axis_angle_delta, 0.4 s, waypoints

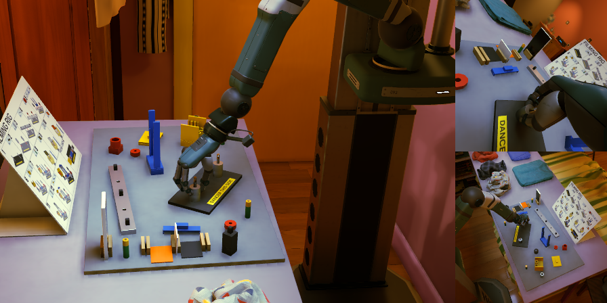R 283 -549 54, 0 0 -100, 36 -93 0, 17, tips 15 28 124, 21 60 124, 3 59 125. Base. Camera 1675 -648 885, -88 11 -46, 11 99 4

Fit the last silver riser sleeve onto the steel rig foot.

position: -0.1 0.8 0.6; rotation: -0.97 0.07 0.22 0.3; gripper: 0.2; thumb: 0.2 2.8 -1.0; index: -0.1 -1.3 -0.5; middle: 0.2 -0.8 -0.4
base: 0.0 0.0 0.0
